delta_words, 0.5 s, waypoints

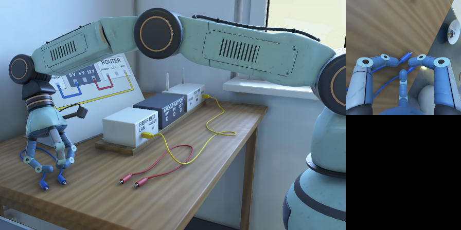R -267 339 668, 32 86 -40, -42 -25 -87, 24, tips 0 -20 133, 17 10 132, -17 10 133. Base. Camera 1144, 0 29 96, 100 0 0

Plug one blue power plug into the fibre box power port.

R right 6 down 23 near 7 tipaway 0 close 1t500500500i500500500m500500500 B500499500
